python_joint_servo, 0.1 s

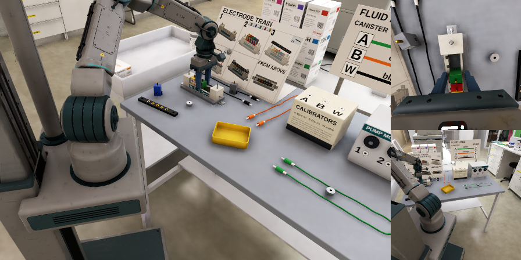R joints -79 52 -54 92 47 61 68, 457 387 50, -1 0 -100, -84 -55 1, 42. Torso joints 534. Base. Camera 162 -617 637, 20 75 -62, 97 -23 4
arm.servo_j([-1.373, 0.904, -0.942, 1.614, 0.815, 1.066, 1.182])
arm.gripper.move(0.042)
torso.move(0.534)
base.move(0.000, 0.000, 0.000)

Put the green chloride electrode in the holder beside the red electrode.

arm.servo_j([-1.373, 0.904, -0.942, 1.615, 0.816, 1.065, 1.181])
arm.gripper.move(0.044)
